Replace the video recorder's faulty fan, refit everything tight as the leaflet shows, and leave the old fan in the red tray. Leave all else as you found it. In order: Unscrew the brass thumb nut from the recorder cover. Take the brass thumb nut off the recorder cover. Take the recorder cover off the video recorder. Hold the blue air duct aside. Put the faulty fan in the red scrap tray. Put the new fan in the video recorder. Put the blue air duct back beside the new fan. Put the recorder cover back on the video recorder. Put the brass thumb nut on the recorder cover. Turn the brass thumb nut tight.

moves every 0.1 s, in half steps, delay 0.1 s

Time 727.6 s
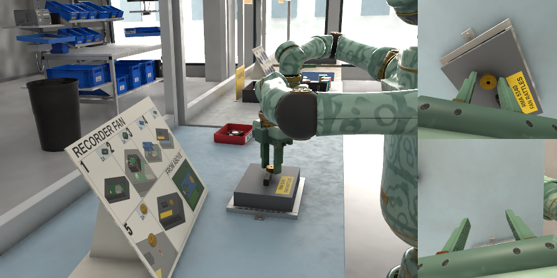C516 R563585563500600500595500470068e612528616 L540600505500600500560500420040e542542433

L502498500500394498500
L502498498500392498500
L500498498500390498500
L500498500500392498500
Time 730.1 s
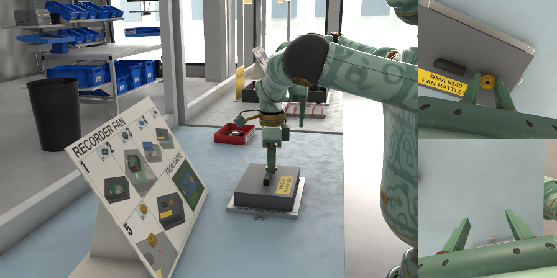C516 R562585563500600500595500470068e612528616 L540600505500600499524501597027e546519438

L500498500502608500500
L500498500502608500500
L502498500504608501500
L502498502504608501500
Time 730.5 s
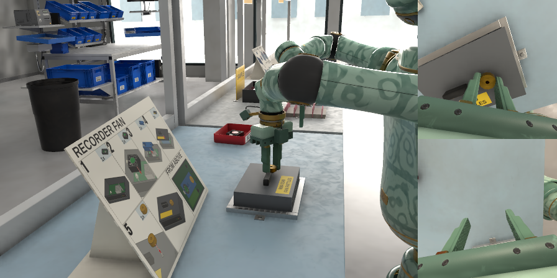C516 R563585563500600500595500470068e612528616 L540600505500600499586500550027e544528436

L502498502502608500500
L502498500502608500500
L502498500502608502500
L502498500502606502500
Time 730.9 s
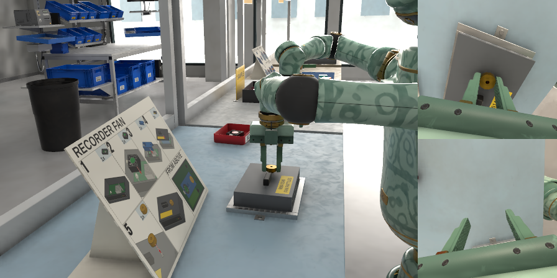C516 R562585563500600500595500470068e612528616 L540600505500600500596500472027e543536434

L502498500502608502500
L502498500502610502500
L502498500504608503500
L502498500504606501500
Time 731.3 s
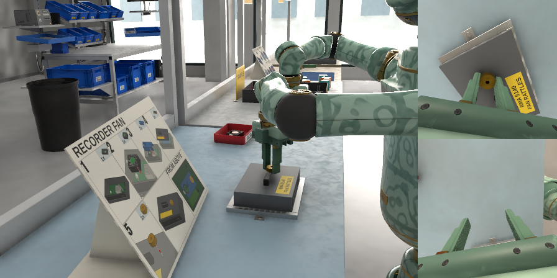C516 R562585563500600500595500470068e612528616 L540600505500600499546499411027e543544434

L502498500502608500500
L500498500502608502500
L500498500504606503500
L500498500504608503500
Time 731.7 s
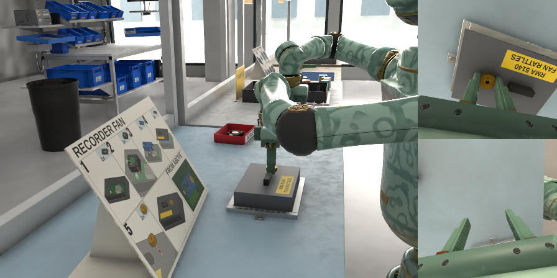C516 R562585563500600500595500470068e612528616 L540600505500600499469499405027e543551434

L502498500502606500500
L502498500502608500500e509536506
L502498500502608500500
L500498500502600502500
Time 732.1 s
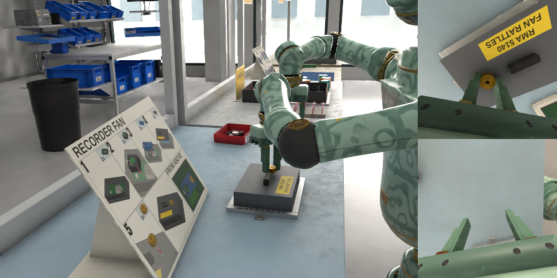C516 R562585563500600500595500470068e612528616 L540600505500600500410500457027e545558435

L500496500502562500500e507526505
L500496500502522500500
hold
hold
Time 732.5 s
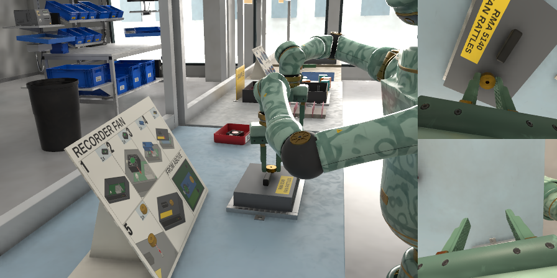C516 R562585563500600500595500470068e612528616 L540600505500600500400500504027e546563436

hold
hold
L504494499
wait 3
L502494500500498500513
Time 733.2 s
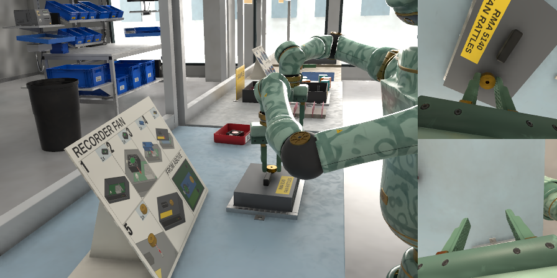C516 R562585563500600500595500470068e612528616 L540600505500600500400500504027e546563436

L500494500500490500500
L500496500500452500500
L502500498500412500500
L502500500500392498500
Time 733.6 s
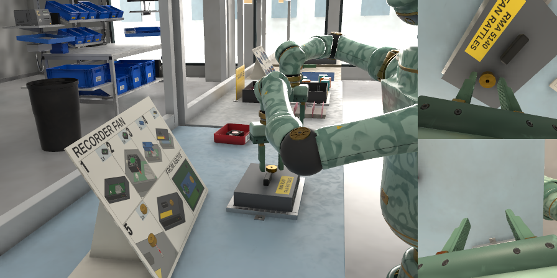C516 R563585563500600500595500470068e612528616 L540600505500600500402500479040e546561435

L502500500500390498500
L500498500500390498500e495468495
L500498498500390498500
L500498498498390498500
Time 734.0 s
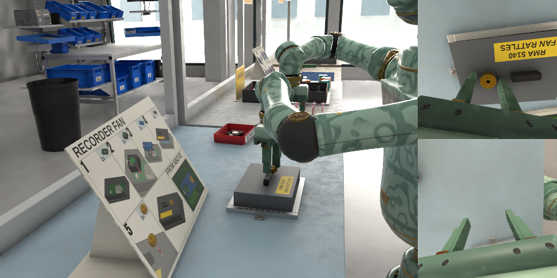C516 R563585563500600500595500470068e612528616 L540599505500600501448500414040e544554434

L502500500498390498500
L502498502500392498500
L502498500500390498500
L500498498498390498500
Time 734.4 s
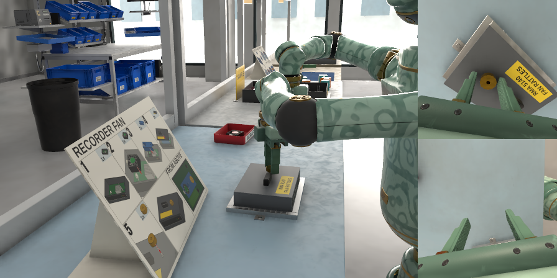C516 R563585563500600500595500470068e612528616 L540600505500600500528500404040e543545433

L500498498498392498500
L502498500498390500500
L502498500500390500500
L502498500500390498500
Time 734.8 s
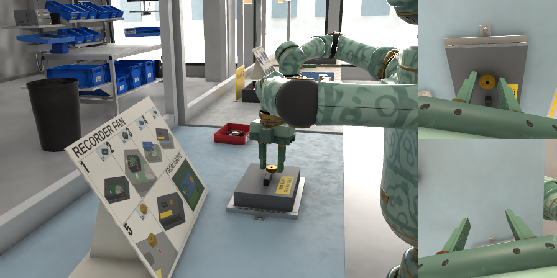C516 R562585563500600500595500470068e612528616 L540599505500600500584500446040e543537434

L500498498500390498500
L500500500500388498500
L502500500498390498500
L502498500498390498500
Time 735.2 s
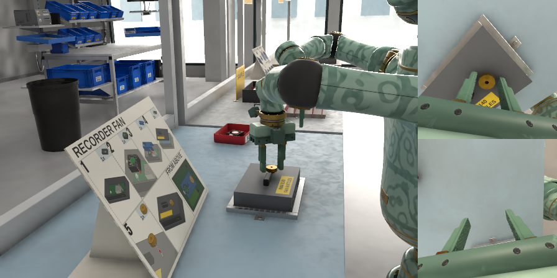C516 R563585563500600500595500470068e612528616 L540600505500600500593500536040e544529435

L500498500500390500500
L500498498500392498500
L502498498500392498500
L502498500500390498500
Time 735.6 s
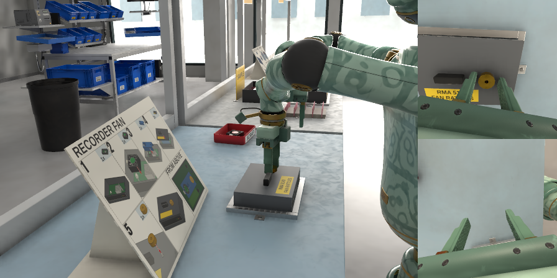C516 R563585563500600500595500470068e612528616 L540599505500600500537500593040e546520438

L500498500498390500500
L500498498498390500500
L500500498500398500500
L500500498500434500500
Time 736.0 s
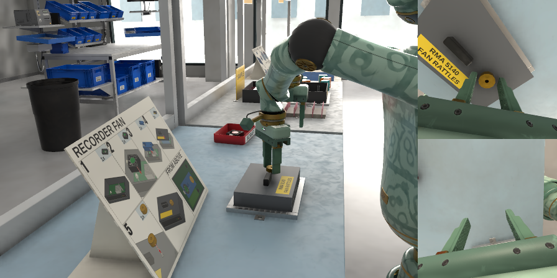C516 R563585563500600500595500470068e612528616 L540599505500600500458500591040e550512442

hold
L502498500
L502498500
hold
hold
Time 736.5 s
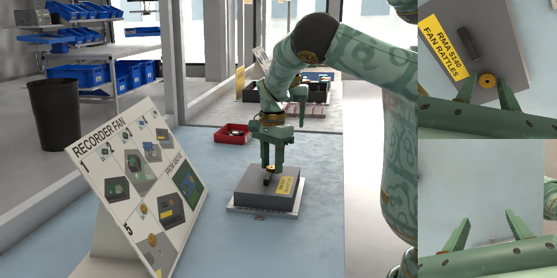C516 R563585563500600500595500470068e612528616 L540599505500600500442500581040e551509443

L500500500
L500502500
hold
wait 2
L500498498500502500482
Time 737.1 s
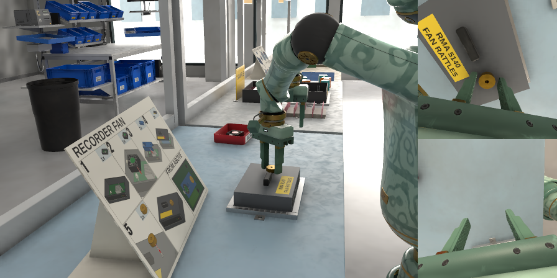C516 R563585563500600500595500470068e612528616 L540599505500600500442500581040e551509443

L500498500500510500500
L500498500502548500500
L502498500502588500500
L502498500502606500492
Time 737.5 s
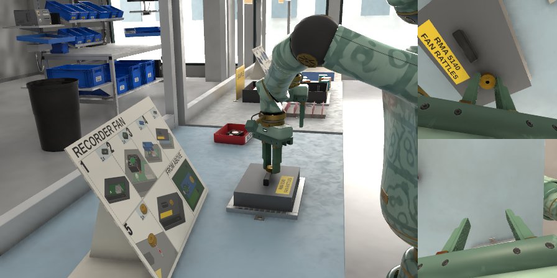C516 R563585563500600500595500470068e612528616 L540599505500600500455500589027e550511442

L502498500502612500500
L502498502502610500500
L502498502502610500500
L502498500502610500500
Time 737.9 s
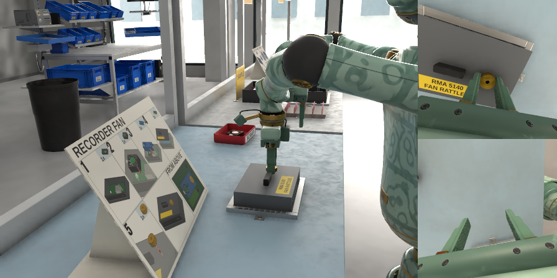C516 R562585563500600500595500470068e612528616 L540600505500600500533500594027e546520438

L502498500504610501500
L502498500504610501500
L502498502502610500500
L502498502502610500500
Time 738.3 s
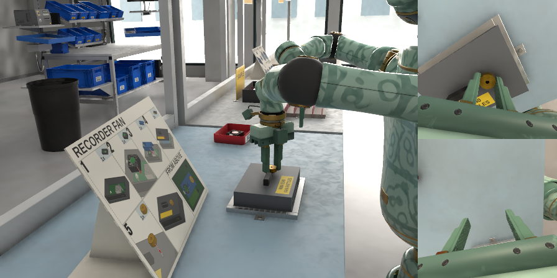C516 R562585563500600500595500470068e612528616 L540600505500600500592500539027e544529435

L502498502502610500500
L502498500502610500500
L502498500504610503500
L502498500504610503500
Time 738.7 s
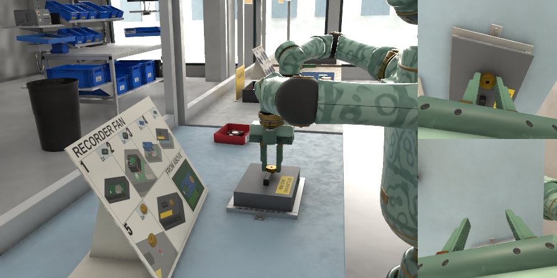C516 R562585563500600500595500470068e612528616 L540600505500600499592499460027e543537434

L502498500502610502500
L502498500502610502500
L502498500502612502500
L502498500502610502500
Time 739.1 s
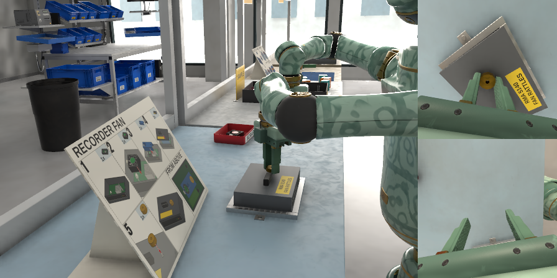C516 R562585563500600500595500470068e612528616 L540600505500600499532499405027e543545433

L500498500504608501500
L500498500504610501500
L500500500504610503500
L500500500502610502500e508542503
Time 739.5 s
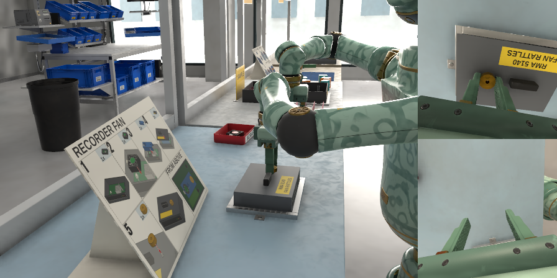C516 R563585563500600500595500470068e612528616 L540600505501600499453500412027e544552434

L500500500502608502500
L502500500502610502500
L502500500502604502500
L502500500502564500500
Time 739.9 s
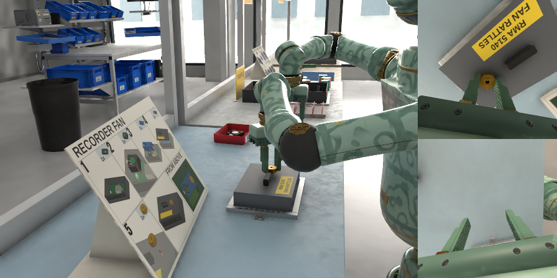C516 R563585563500600500595500470068e612528616 L540600505500600499403500475027e545560435

L500500500502524500500
hold
hold
hold
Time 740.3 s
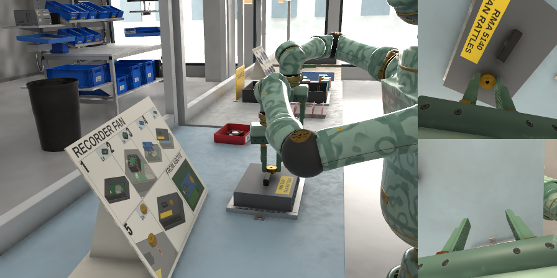C516 R563585563500600500595500470068e612528616 L540600505500600500400500504027e546562435

hold
L500500500500498500513
L500500500500488500500
L502500500500454500500
L502500500500416498500e493480495
L500498500500398498500
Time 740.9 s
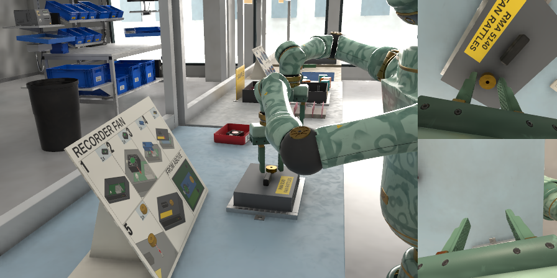C516 R563585563500600500595500470068e612528616 L540600505500600500402500481040e545561435

L500498500500396498500
L502498500500396500500
L502498500500394500500
L500498500500396498500
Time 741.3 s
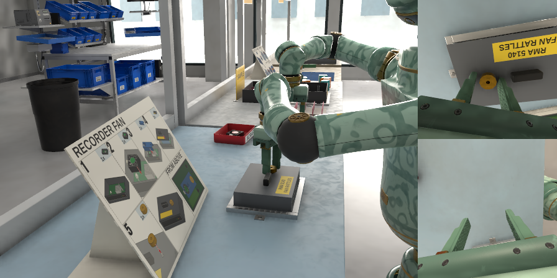C516 R563585563500600500595500470068e612528616 L540600505500600500444500417040e544554434

L500498500500396498500e496470497
L502498500498398498500
L502498500498396498500
L502498500500396498500
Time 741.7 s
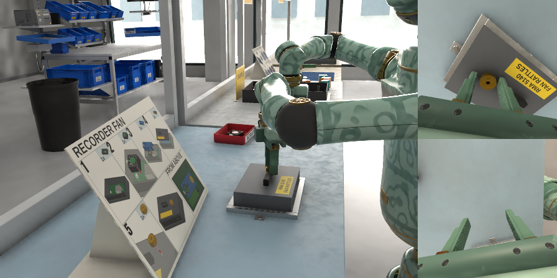C516 R563585563500600500595500470068e612528616 L540600505500600500519500402040e543547433

L502498498500396498500
L500498498500396498500
L500498500498396498500
L502498500498396498500
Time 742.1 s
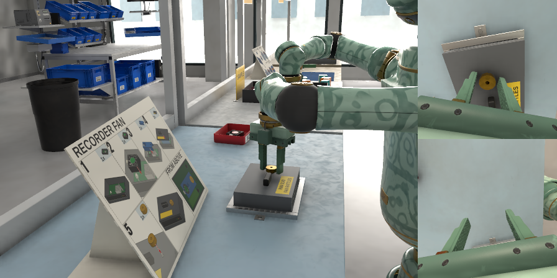C516 R563585563500600500595500470068e612528616 L540600505500600500583500444040e542539433

L502498500498396500500
L502498500500396500500
L500498500500396498500
L500500498500396498500
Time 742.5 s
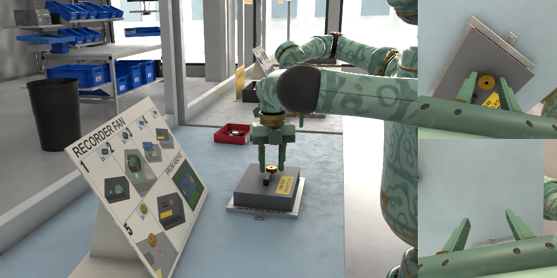C516 R563585563500600500595500470068e612528616 L540600505500600500598500519040e543531435

L502500500500396498500
L502498500498394498500
L500498500498394498500
L500498500500396500500
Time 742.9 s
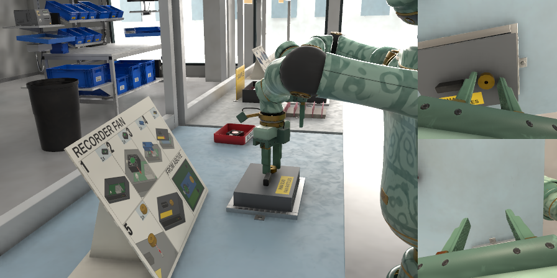C516 R563585563500600500595500470068e612528616 L540600505500600500556500583040e545523437

L502498498500398500500
L502498498500396500500
L500498500498402498500
L500498500500438498500
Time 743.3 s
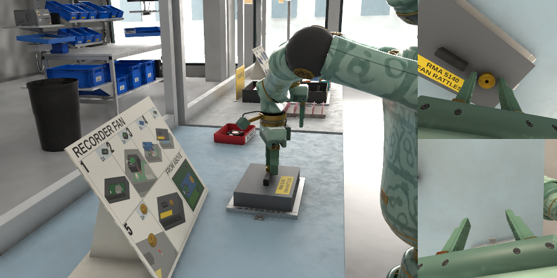C516 R563585563500600500595500470068e612528616 L540600505500600500483500599040e548515440

L500500498500478500500
L500500498
hold
L502498500500500500460
L502498498500502500500
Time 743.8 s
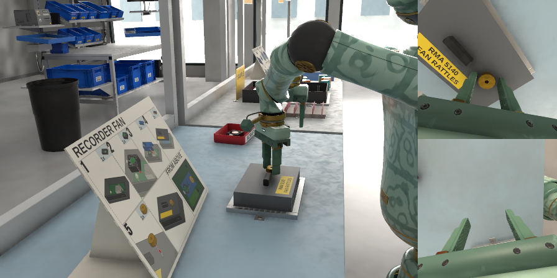C516 R563585563500600500595500470068e612528616 L540600505500600500465500594040e549513442

L500500498500512500500
L500500500500546500500
L500500500502582500500
L500500500502600500500
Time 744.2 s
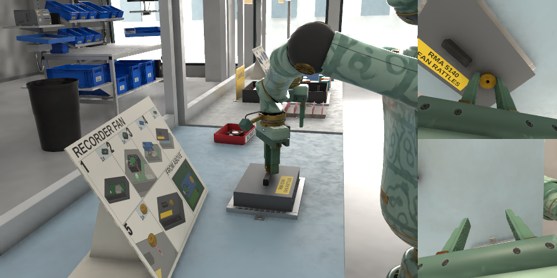C516 R563585563500600500595500470068e612528616 L540600505500600500480500598029e548514441

L500498500502606502500
L500498502502604502500
L502498502502606500500
L502498502502606500500
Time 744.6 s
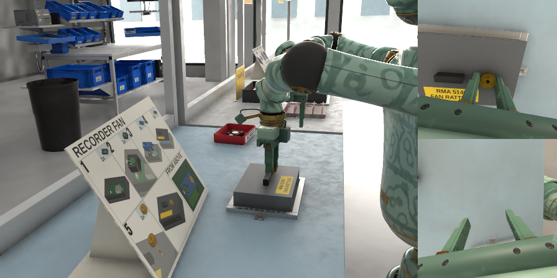C516 R562585563500600500595500470068e612528616 L540600505500600499552500585029e545522437

L502498502502604500500
L502498502502604500500
L502498502504602501500
L504498503504604501500
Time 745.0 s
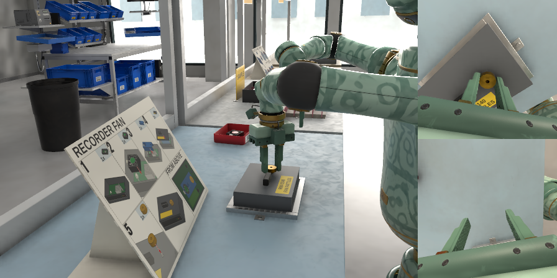C516 R562585563500600500595500470068e612528616 L540600505500600499597500524029e543531435

L504498503502606500500
L504498503502604500500
L504498503502604502500
L504498501502604502500
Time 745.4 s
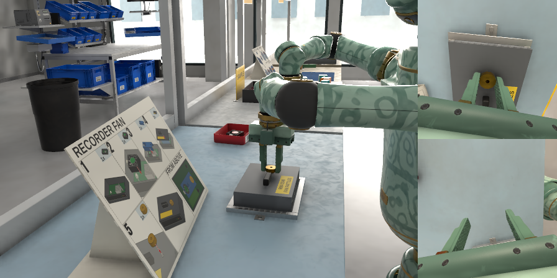C516 R562585563500600500595500470068e612528616 L540600505500600500586500449029e543538434

L504498501502604500500
L504498501502604500500
L504498501502604502500
L504498501502604502500
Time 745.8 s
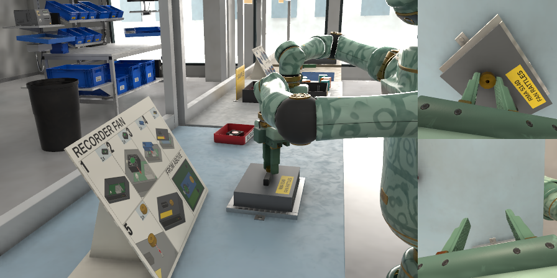C516 R562585563500600500595500470068e612528616 L540600505500600499526499403029e543546433

L504498501502600500500
L502498500502578500500
L502498500502556500500
L502498500502544500500
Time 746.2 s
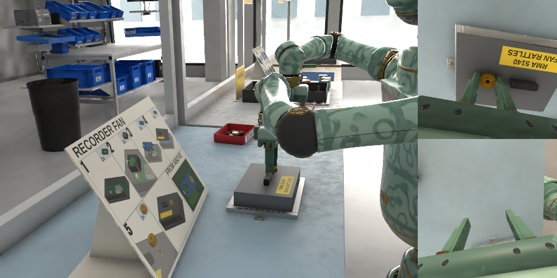C516 R562585563500600500595500470068e612528616 L540600505500600499458499409029e543552434

L502498500502542500500
L502498500502542500500
L502498500502542500500
L502498500502542500500
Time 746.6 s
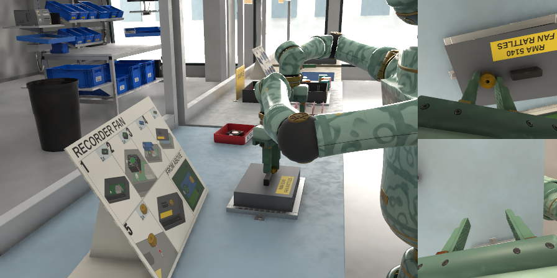C516 R563585563500600500595500470068e612528616 L540600505500600499431499428029e544554434

L500498498502542500500e504522501
L500498498502542500500
L500496498500542500500
L500498500500542500500
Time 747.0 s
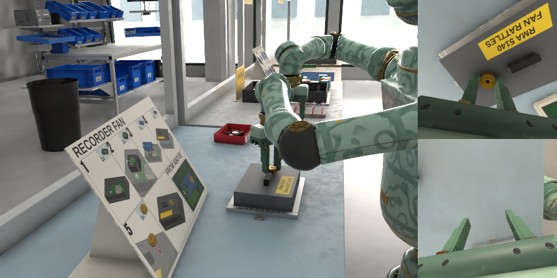C516 R563585563500600500595500470068e612528616 L540600505500600500412500453029e545558434

L500498500500540500500
L500498500500540500500
L500498500500542500500
L500498500500544500500
